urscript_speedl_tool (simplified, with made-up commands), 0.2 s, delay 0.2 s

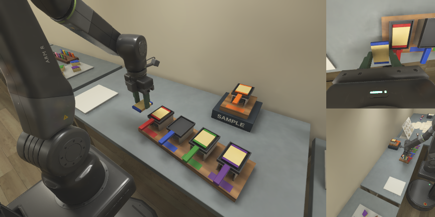R -107 385 527, -1 100 1, 75 1 -66, 49. Base. Camera 512, -3 62 78, 100 5 0

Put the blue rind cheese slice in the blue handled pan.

speedl(in_tool([0.039, 0.184, 0.003, 0.00, 0.00, 0.00]), a=5)
rq_move(146)
set_base([0.000, 0.000, 0.00])
